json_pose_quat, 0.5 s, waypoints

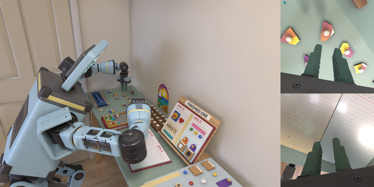R 438 -236 83, 1 0 -100, 51 -86 0, 21. L 621 444 66, -1 -1 -100, 58 -81 0, 21. Base. Camera 63 -1037 769, 39 82 -42, 90 -43 1
{"right": {"position": [0.438, -0.236, 0.083], "rotation": [0.000, -0.964, -0.266, -0.003], "gripper": 0.021}, "left": {"position": [0.621, 0.444, 0.066], "rotation": [0.002, 0.952, 0.306, -0.008], "gripper": 0.021}, "base": [0.000, 0.000, 0.000]}

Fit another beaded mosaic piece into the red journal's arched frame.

{"right": {"position": [0.438, -0.236, 0.082]}, "left": {"position": [0.631, 0.459, 0.049], "rotation": [-0.002, 0.941, 0.338, -0.002]}}
